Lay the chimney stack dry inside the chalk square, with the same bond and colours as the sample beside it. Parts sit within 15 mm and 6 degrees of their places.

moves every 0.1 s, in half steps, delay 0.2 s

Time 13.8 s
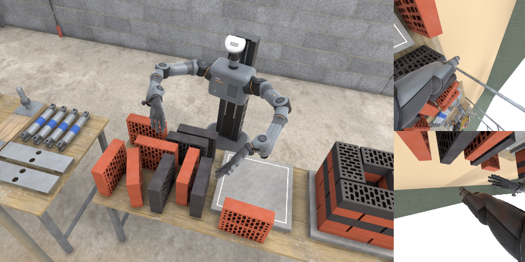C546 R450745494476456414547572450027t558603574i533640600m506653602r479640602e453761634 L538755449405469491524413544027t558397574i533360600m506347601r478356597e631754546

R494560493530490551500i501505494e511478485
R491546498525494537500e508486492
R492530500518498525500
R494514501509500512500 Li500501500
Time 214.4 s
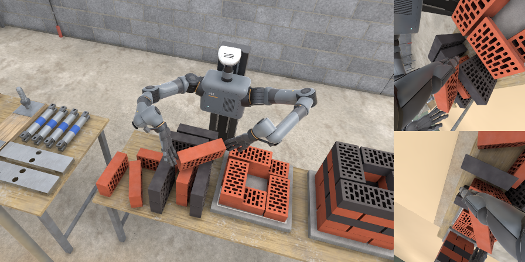C546 R497751449586514451483599498028t558603574i533642597m506653601r478647593e446752556 L562771465446557438531446422028t558397574i533358596m506347601r478355596e656726534

hold
Rr503470524
hold
hold
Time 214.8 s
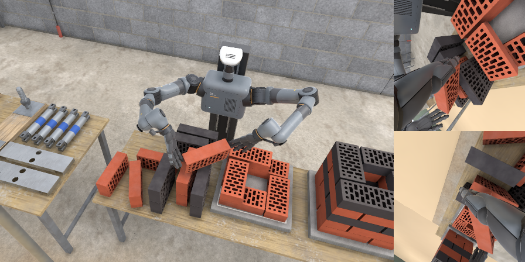C546 R496751449586513451484599498028t558603574i533642597m506653601r478647594e446752555 L562771466446558438531446422028t558397574i533358596m506347602r478355596e657726535

Lr503523520
hold
hold
Lr503524520
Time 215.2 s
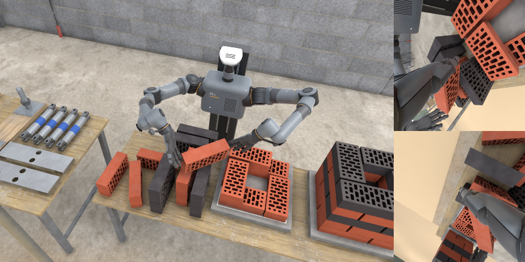C546 R496751449586514451483599498028t558603574i533642597m506653601r478647594e446752555 L562771465446558439531446422028t558397574i533358596m506347601r478355596e657726535

hold
hold
L485482489 B500500507
B500500518
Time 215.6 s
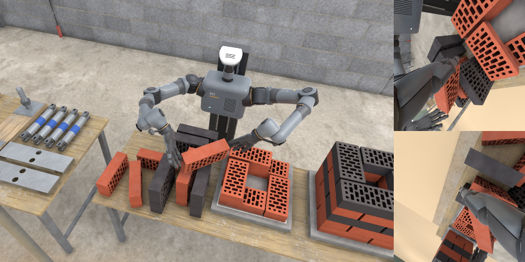C546 R496751449586514451483599498028t558603574i533642597m506653601r478647594e446752555 L562771465446558438531446422028t558397574i533358596m506347602r478355596e657726535

B501500531
R541480511 L491482488 B501500542
L493482487r503524520 B501500550
B501500558
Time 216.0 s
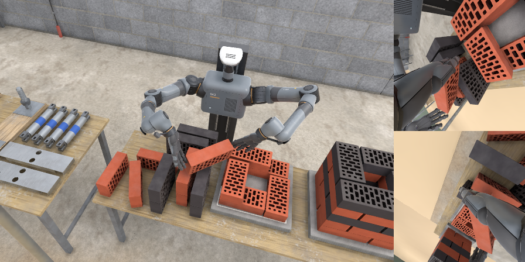C546 R509751444590514458483599497028t558603574i533642597m506653601r478647594e451751546 L573771466451558434537446425028t558397574i533358596m506347601r478355596e662726542

L490482490r503525520 B501500564
Rr503471524 B501500571
R535480519 Lr503524519 B501500575
B501500578
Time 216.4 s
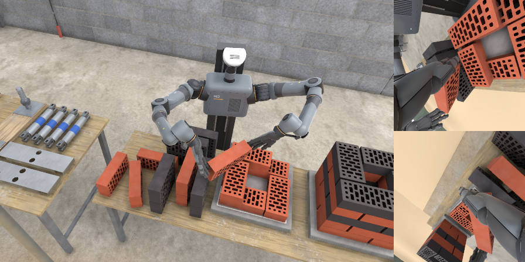C546 R546751437597514479484599494028t558603574i533642597m506653601r478647593e465751526 L604771472467557425553446435028t558397574i533358596m506347602r478356598e673726563

R532480524r503470525 B501500579
Rr503469525 Lr503523518 B502500579
B502500577
Rr503469525 B501500573
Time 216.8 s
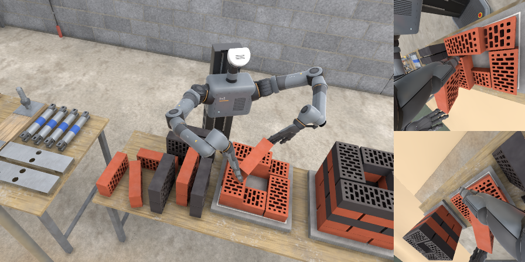C546 R583751437599515499485598491028t558603574i533642597m506653601r478647594e487751505 L632771484483557420565446447028t558397574i533358596m506347602r478356598e681726591

Rr503468525 B501500567
Lr503522517 B501500560
B501500552
B501500544
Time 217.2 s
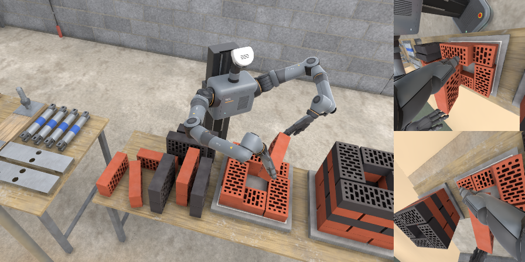C546 R618751446597514520488598488028t558603574i533642597m506653601r478646594e510751492 L656771501499557418575446462028t558397574i533358596m506347601r478356598e682726616

R513480532 L494482481496472509500 B501500534
R511480532 B500500523
R509480531 Lr503523519 B500500511
R507480531 L495480479r503523519
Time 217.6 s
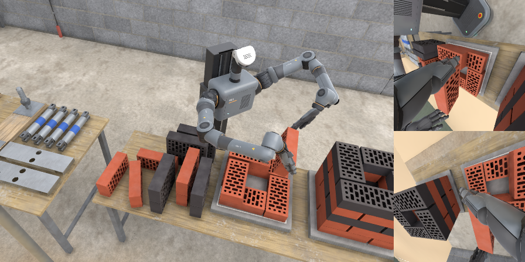C546 R636751453594514530490599486028t558603574i533642597m506653601r478646595e523752487 L668771513508558419579446470028t558397574i533358596m506347601r478356597e680726629

Lr503523519
Lr503523519
hold
R514480536
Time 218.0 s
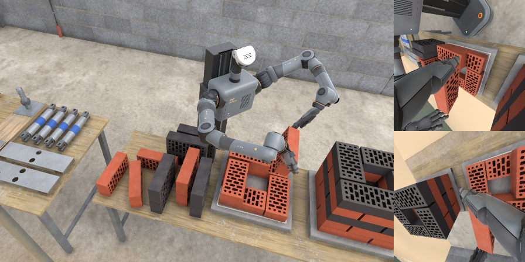C546 R635751452594514530490599486028t558603574i533642597m506653601r478646595e523752487 L667771512509558419579446470028t558397574i533358596m506347601r478355596e680726629

hold
hold
Lr503524520
L498482482
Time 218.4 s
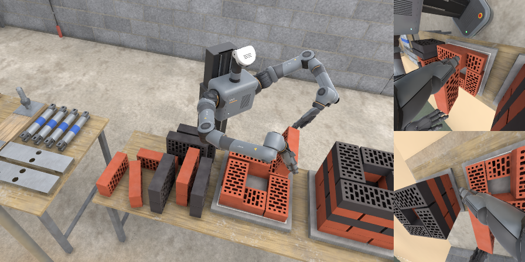C546 R635751453594514530490599486028t558603574i533642597m506653601r478646595e523752487 L667771512509558419579446470028t558397574i533358596m506347602r478355596e680726629

Lr503524520
R516488533 L498492480r503524520
R522502532 L499510478r503524520
R525524531 L501532475
R527544531 L502550473
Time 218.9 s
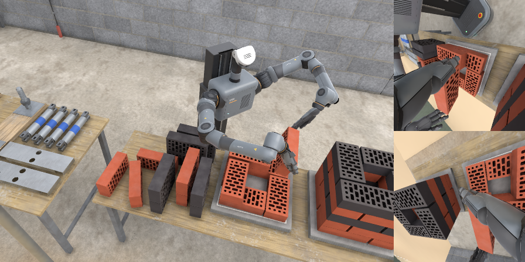C546 R636754452594514530490599486028t558603574i533642597m506653601r478646595e523753487 L667775512509558419579446470028t558397574i533358596m506347602r478355596e680726628

R524558534 L502562473r503525521
R518566535 L501566475
R517568537 L501564477r503526522
R515566538 L501562477r503527522
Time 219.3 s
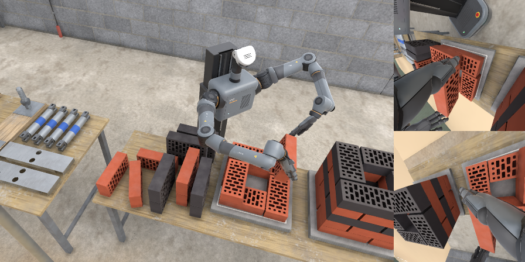C546 R638768452594514531490598485028t558603574i533642597m506653601r478646595e522759486 L668790511508558419578446470028t558397574i533358596m506347602r478354595e682730626

R514558536 L501554477494470508500
R514548536 L501542477
R514532536 L501526477r503528523
R512518536 L501512477
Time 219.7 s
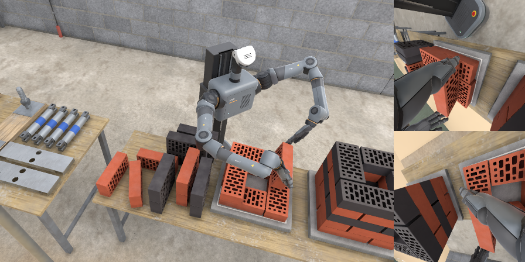C546 R638784452594514531491598485028t558603574i533642597m506653601r478646595e519767487 L668806511509558419578445470028t558397574i533358596m506347601r478354595e684734623

R512508536 L499502478494472508500r503528523
R514504536 L501496477
R518498533 L503492477495472507500
R524494534525506494500 L507490476r503526520
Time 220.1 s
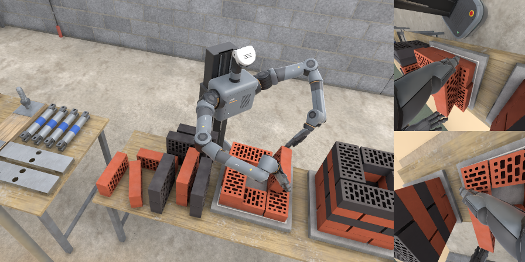C546 R637790452594514531490598485028t558603574i533642597m506653601r478646595e518770487 L668812512510558419578445470028t558397574i533358596m506347601r478356597e685736622

R532492532 L515490474493474506500r503526520
R543492529 L526490472r503526520
R555494527 L538490467
R563496525 L544492466r503526519
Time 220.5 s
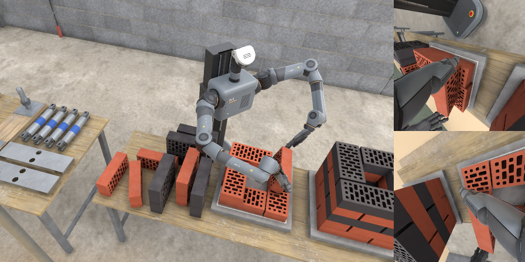C546 R640790451594514531490598485028t558603574i533642597m506653601r478644597e522770487 L671812511509558419578445470028t558397574i533358596m506347601r478356598e685736621

R567500526 L547496465
R571504525 L551500462493472504500r503525519
R573508525 L551504462
R576512526529508491500 L551506462495474503500r503526520
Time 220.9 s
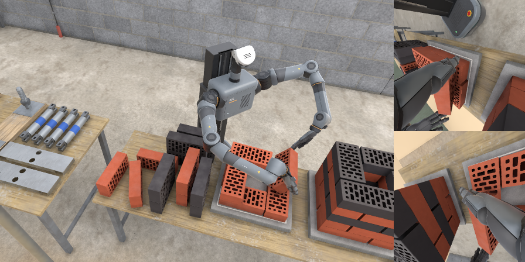C546 R649792448594515531490598484028t558603574i533642597m506653601r478643598e533769487 L679813509509558419579447470028t558397574i533358596m506347601r478356597e686739619

R572518527r503472521 L547510463
R566520528 L541512462
R554518531 L531510464
R544514533r503473520 L519506467r503526520
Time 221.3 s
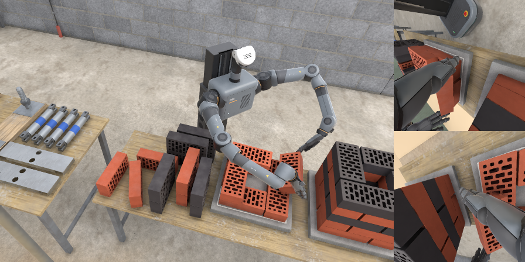C546 R660797446594514531490598485028t558603574i533642597m506653601r478643598e547771490 L689818506508559419579447470028t558397574i533358596m506347601r478356597e687742615

R533506536 L509500469r503526520
Rr503474519
L497486470
R517490539r503475519
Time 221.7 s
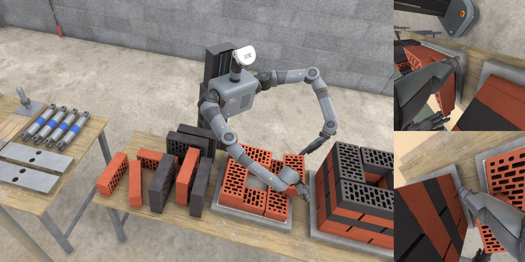C546 R664801445594514530491598485028t558603574i533642597m506653601r478643599e552772492 L693821506508558419579447470028t558397574i533358596m506347601r478356597e688744613

Lr503526521
R513492540r503476518 L492486473r503526521
R505492542 L484488475r503526521
R494494544r502477517 L472490477
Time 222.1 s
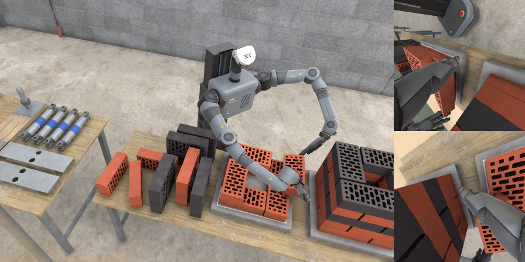C546 R664801445594513530491598484028t558603574i533642597m506653601r478642599e551772492 L693821506508558419579447470028t558397574i533358596m506347601r478355596e688744613

R484498547r502478516 L463494480494474501500r503526521
R473498545528508496500r502479516 L459494481
R469500546 L455496483494476501500
R469502546r502480516 L456498485
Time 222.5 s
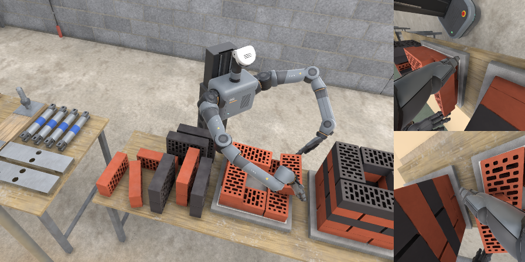C546 R657802447595513529491598485028t558603574i533642597m506653601r478642599e541774489 L686822507507559419579447469028t558397574i533358596m506347601r478355596e688744615

R476502546 L462500488
R483502543526506496500r502480516 L470500486494476499500r503526520
R490504537522506497500r502480516 L478502484494478499500
R495506526520504498500 L483506489494480501500r503525519
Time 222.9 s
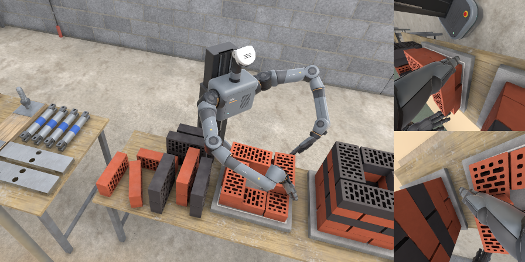C546 R649805449595513528491598485028t558603574i533642597m506653601r478643598e530776488 L679825509507558419578446468028t558397574i533358596m506347601r478357599e688743617

R497508513518504496500r502480516 L491510496496484501500
R495510503514504497500r502482514 L493510504498488498500r503522516
R492504492510502500500 L496506511499490496500r502517511
R493484485508502500500r501487510 L503492514499492494500r502512507e495484513
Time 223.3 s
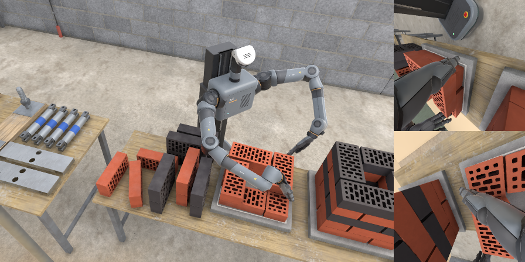C546 R645808448595514529490598484028t558603574i533642597m506653601r479634607e528777488 L675826512505558419578447467028t558397574i533358596m506347601r480370611e688744618

R493458485504502499500r500496503 L503464514499496496500r501503502
R492434494502502500500r500503499 L503436512499498496500r500497498
R493418506500504500500r499512490 L506416509499500496500r499484489
R498414519498506502500r498514488 L518408506501506494500r498482485
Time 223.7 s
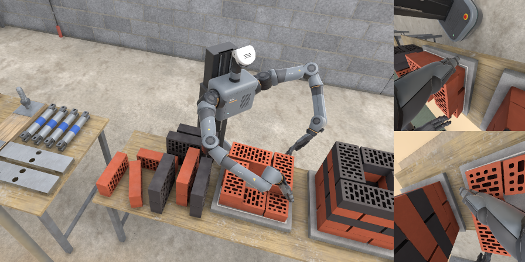C546 R644797445595514528490598485028t558603574i533642597m506653601r480628612e528774487 L676817515507558419576444467028t558397574i533358596m506347601r480375614e687740622

R501424533497506505500r499513488 L530414508502512489500r498484486
R505436548495508507500r499509492 L543422509498518484500
R507448560494512510500 L552430511498524480500r500496496
R509456570492512510500r500502498 L556436514497526476500r500498498
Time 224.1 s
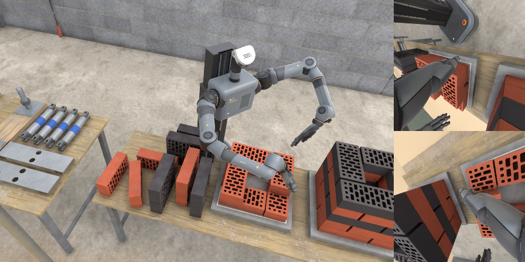C546 R644783452596518523486598483028t558603574i533642597m506653601r478643599e524764486 L682801516504557418569439461028t558397574i533358596m506347601r478358599e685736627

R510460574492512512500 L556438514495526477500e494486508
R511462575495512513500 L554438512493528477500e494486508
R514460579497512513500 L552438511490528476500
R516460580497512513500 L550438513490528476500
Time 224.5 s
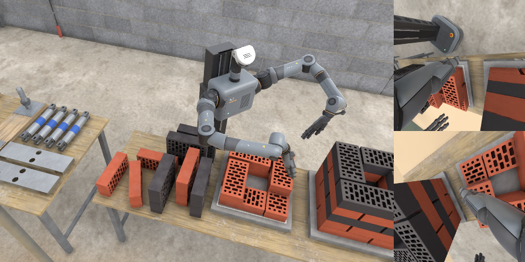C546 R647773469595528511474594479028t558603574i533642597m506653601r478644597e523753487 L695785519495553415544425451028t558397574i533358596m506347601r478356597e683733629

R518460580499512513500 L546438514489526478500
R520462582499512513500 L544438515487526478500
R520462582501512512500e545444519 L542440515485526479500
R523462583501512512500e552446523 L540440516483526479500
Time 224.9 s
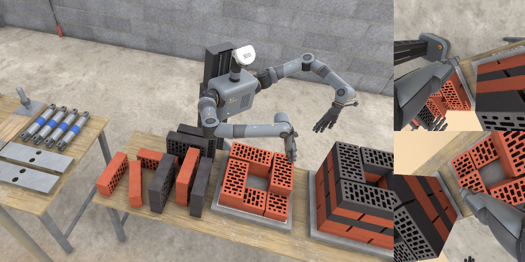C546 R650766484593536502465592481028t558603574i533642597m506653601r478644597e530743489 L704773522487548413523416451028t558397574i533358596m506347601r478356597e683732632

R525460583503512512500 L539440518481526480500
R529460584505512511500 L535440519482526482500
R529462584505512511500 L533442521480526484500
R531462583505512511500 L533442521479526486500
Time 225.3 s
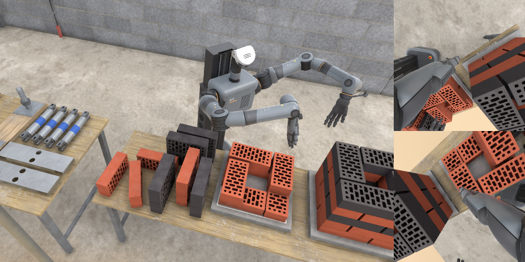C546 R656757505589545493454588487028t558603574i533642597m506653601r478644597e542732494 L713758526473537411498408462028t558397574i533358596m506347601r478356597e682733634

R533460585506512509500 L534442523477528487500
R536462586508510508500 L532444526475528489500
R536462586508510508500 L530446526474526492500e498496502
R538466586508510506500 L528450526474526492500
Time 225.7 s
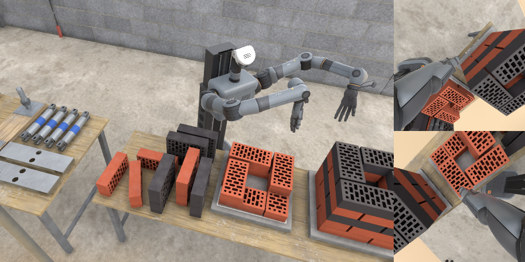C546 R664749523584553488447584496028t558603574i533642597m506653601r478644597e557724505 L720745531458524413484403481028t558397574i533358596m506347601r478356597e682734635

R540472585509510504500 L527456529472526494500
R540480579509510504500 L527468529474524495500
R539488571509510502500 L527478527477522497500
R532496560508508500500 L521488522480518500500
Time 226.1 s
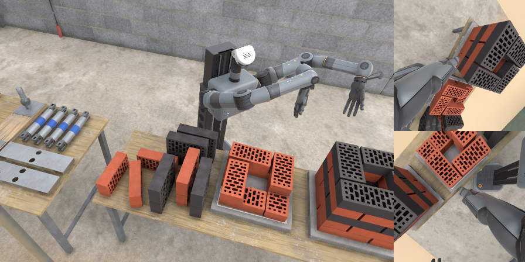C546 R672743541581557485443582506028t558603574i533642597m506653601r478644597e571720519 L726736538442510419478402504028t558397574i533358596m506347601r478356597e682734634

R525500546506506501500 L514494517484514502500
R514500528 L507496511490510500500
R505500511 L503498503
hold
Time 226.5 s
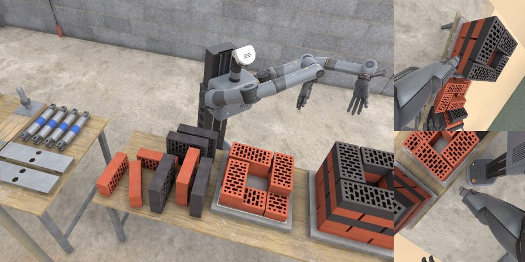C546 R677743550580558484443581511028t558603574i533642597m506653601r478644597e578720528 L729734541435501424480403516028t558397574i533358596m506347601r478356597e684735632

hold
hold
hold
B500500499
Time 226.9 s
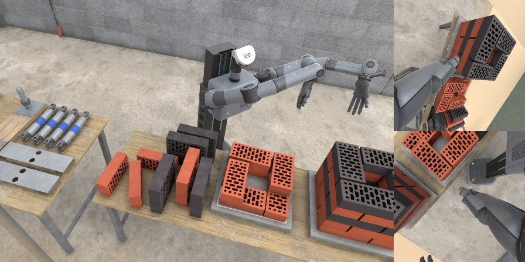C546 R677743550580558484443581511028t558603574i533642597m506653601r478644597e578720528 L729734541435501424480403516028t558397574i533358596m506347601r478356597e684735632

B500500493
B500500481
L497500497 B500500465
R497500495502502500500 B500500452
L496498493 B499500442
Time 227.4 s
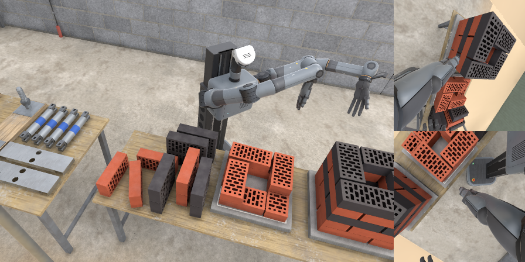C546 R673743542578558478444581515028t558603574i533642597m506653601r478644597e574720528 L724734530430501429481403517028t558397574i533358596m506347601r478356597e685736625

B499500434
R498498500 B499500428
L498500500 B500500426
L498500498 B500500426
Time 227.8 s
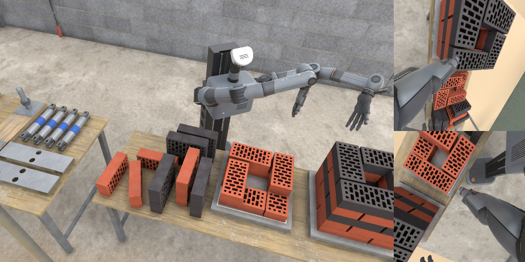C546 R657743520572558463448581527028t558603574i533642597m506653601r478644597e558720526 L704734498417501445485403521028t558397574i533358596m506347601r478356597e686735601

B500500428
B499500432
B499500440
B500500451
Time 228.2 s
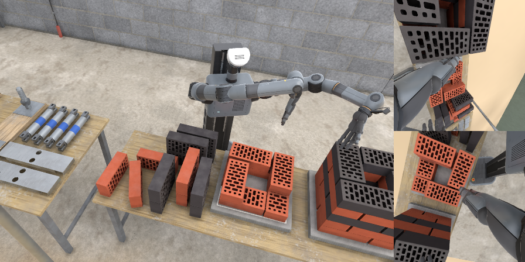C546 R636743501563558448455581537028t558603574i533642597m506653601r478644597e540720528 L677734469407501464490403523028t558397574i533358596m506347601r478356597e681735573

B500500462
R502500502 L504500501 B500500475
L505500503 B500500489
R505500503 L505500505 B500500495
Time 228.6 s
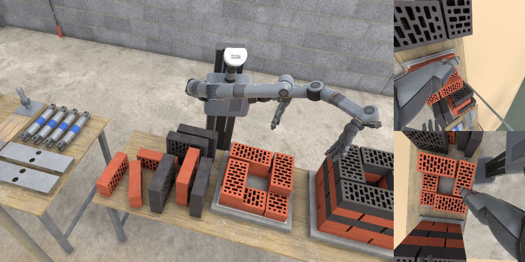C546 R625743494557558442459581541028t558603574i533642597m506653601r478644597e531720532 L663734458404501473492403524028t558397574i533358596m506347601r478356597e676735559

R505500503 B499500491
L500500502 B499500480
R496500499 L494498499 B500500468
R493500497 L491498496 B500500458
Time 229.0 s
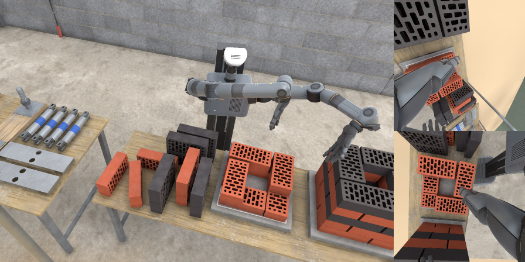C546 R623743493555558440460581542028t558603574i533642597m506653601r478644597e529720533 L660734456403501476493403525028t558397574i533358596m506347601r478356597e675736556

B499500451
B498500445
R498498502 B498500439
L498498502 B499500433
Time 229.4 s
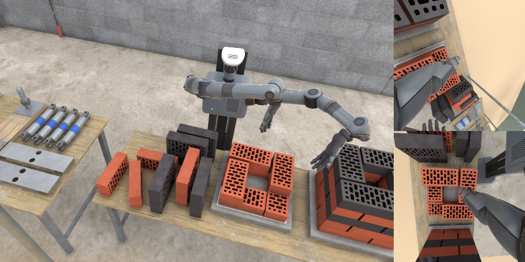C546 R602743485545558432468581548028t558603574i533642597m506653601r478644597e518720538 L632734442400501493497403526028t558397574i533358596m506347601r478356597e666735540

L496500499 B499500428
B498500424
B498500421
B498500419
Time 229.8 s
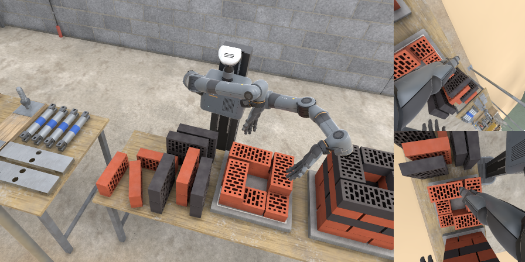C546 R574743479529558424479581554028t558603574i533642597m506653601r478644597e504720549 L594734430401501515503403525028t558397574i533358596m506347601r478356597e649736519

R498498502 L498498502 B498500418
B499500418
B499500420
B498500424
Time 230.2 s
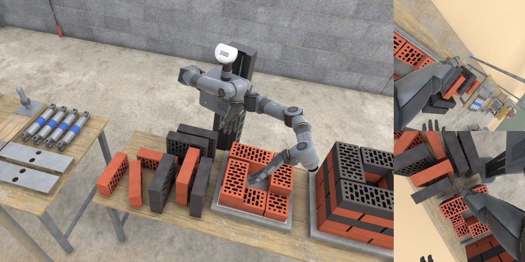C546 R546743479512558419492581557028t558603574i533642597m506653601r478644597e492720565 L555734428407501536508403524028t558397574i533358596m506347601r478356597e625736501

B498500428
B499500433
L502498502 B499500438
B499500445
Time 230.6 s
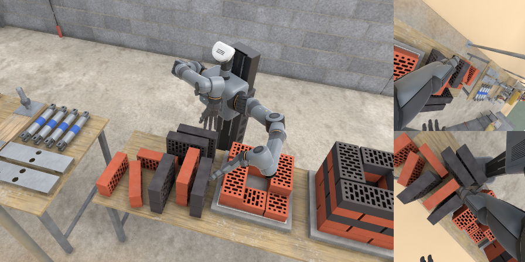C546 R515743487492558419506581558028t558603574i533642597m506653601r478644597e484720582 L511734435418501557514403522028t558397574i533358596m506347601r478356597e600735489

R502500500 L502500500 B499500453
B499500461
L504498499 B499500470
R504500499 L504500499 B499500479
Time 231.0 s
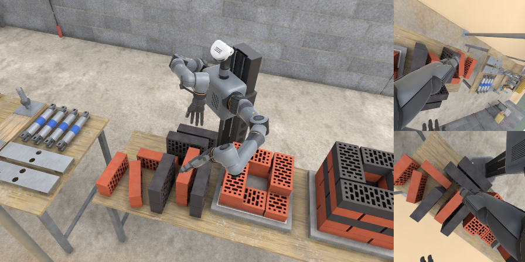C546 R499743495481558421514581556028t558603574i533642597m506653601r478644597e481720593 L488734444427501568517403520028t558397574i533358596m506347601r478356597e582736485

L504500499 B500500488
hold
hold
hold
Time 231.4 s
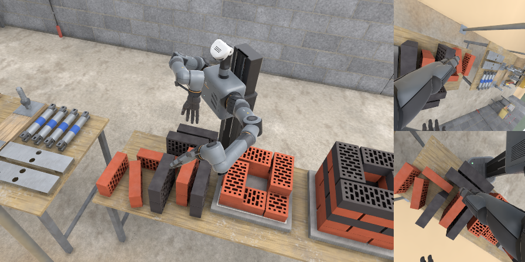C546 R495743497478558422516581556028t558603574i533642597m506653601r478644597e481720597 L483734446429501570517403519028t558397574i533358596m506347601r478356597e576736484

hold
hold
hold
R502512498 L501514496
R503524495 L503530493
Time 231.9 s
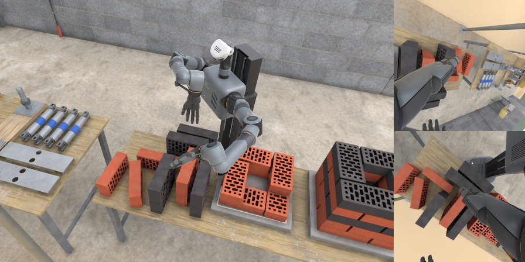C546 R496743497478558422516581556028t558603574i533642597m506653601r478644597e481720597 L483734446429501570517403519028t558397574i533358596m506347601r478356597e577736484

R503542493 L502546491
R503556495500498500500 L502560491500498500500
R502570498 L501572496
R500578500 L500580500
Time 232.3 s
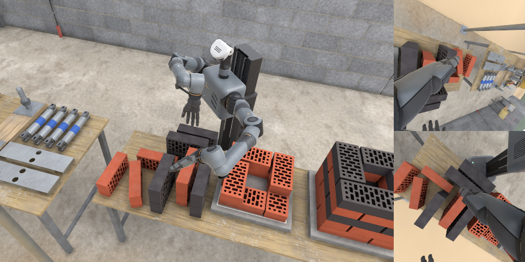C546 R496752496479558421515581556028t558603574i533642597m506653601r478644597e478723596 L484744444428501570517403519028t558397574i533358596m506347601r478356597e579738484

R500582500 L500584500
R500582500 L500584498
R500576500 L500576500
R500568502 L500566502
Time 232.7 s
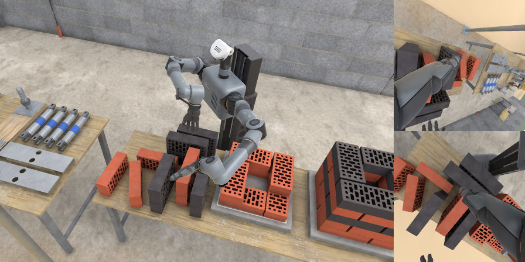C546 R496770495479558421515582556028t558603574i533642597m506653601r478644597e473729596 L484762444428501570517403519028t558397574i533358596m506347601r478356597e583741484

R500554502 L500554502
R500538502 L500538500
R500520502 L500520500
hold
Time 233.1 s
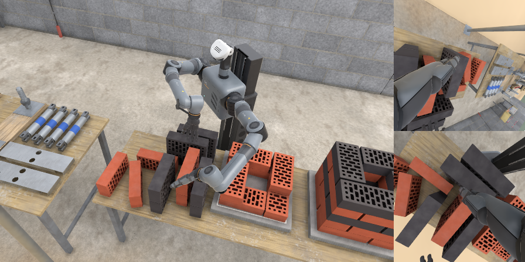C546 R496781495479558421515582556028t558603574i533642597m506653601r478644597e471734596 L484773444428501570517403519028t558397574i533358596m506347601r478356597e583744483

hold
R500498500
hold
hold
